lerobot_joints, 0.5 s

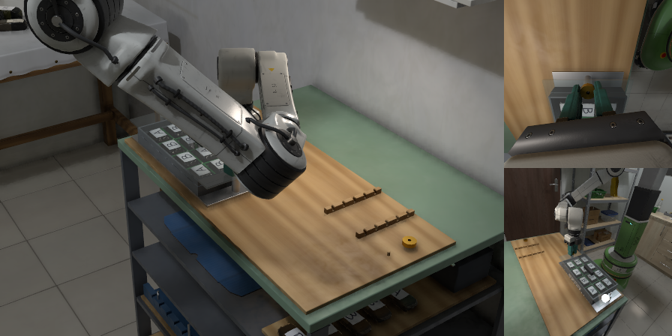R joints 37 48 -93 104 -132 97 139, 675 180 78, 0 0 -100, -96 -28 0, 25. Torso joints 494. Base. Camera 73 -993 871, 41 75 -52, 88 -47 1
{"j1.pos": 37.0, "j2.pos": 47.9, "j3.pos": -92.8, "j4.pos": 104.1, "j5.pos": -131.6, "j6.pos": 97.3, "j7.pos": 139.2, "grip.pos": 27, "t1.pos": 493.7, "forward.pos": 0.0, "left.pos": 0.0, "turn_left.pos": 0.0}

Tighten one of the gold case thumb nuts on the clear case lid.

{"j1.pos": 37.2, "j2.pos": 47.0, "j3.pos": -92.2, "j4.pos": 104.2, "j5.pos": -132.4, "j6.pos": 98.1, "j7.pos": 143.1, "grip.pos": 43, "t1.pos": 493.7, "forward.pos": 0.0, "left.pos": 0.0, "turn_left.pos": 0.0}
